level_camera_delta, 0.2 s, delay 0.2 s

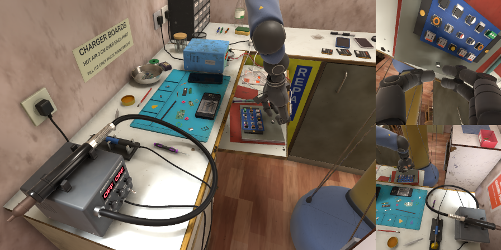R 331 576 686, 25 96 15, -26 -8 96, 12, tips 0 -18 159, 15 17 160, -15 16 160. Base. Camera 1382, -2 66 75, 100 4 0

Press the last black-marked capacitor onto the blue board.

R503511501500491500499t500500500i500500500m500500500 B500500500
